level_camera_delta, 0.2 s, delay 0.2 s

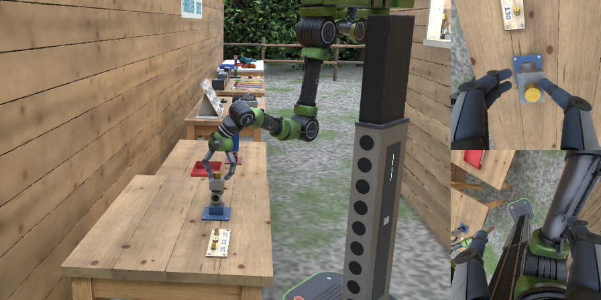R 552 -37 2306, -4 100 1, 86 3 51, 126, tips 0 -75 146, 12 74 147, -12 74 147. L -17 532 1596, -5 98 -18, -97 0 25, 45, tips 0 31 145, 12 -31 146, -12 -31 147. Base. Camera 1544, 0 27 96, 100 -1 0

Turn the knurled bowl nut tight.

R503500499500500500500 L517499520500500500493t500502500i500501500m500500500 B500500500
